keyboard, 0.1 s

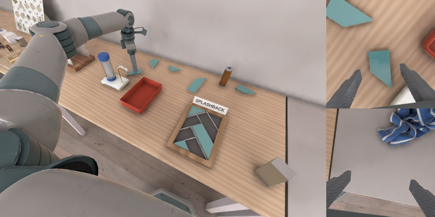R 689 306 46, 0 100 0, 91 0 -41, 128. L -178 521 740, 0 100 0, 28 0 -96, 84. Base. Head 24 52. Camera 576, 0 79 61, 100 0 0

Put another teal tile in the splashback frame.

L> f2 e1
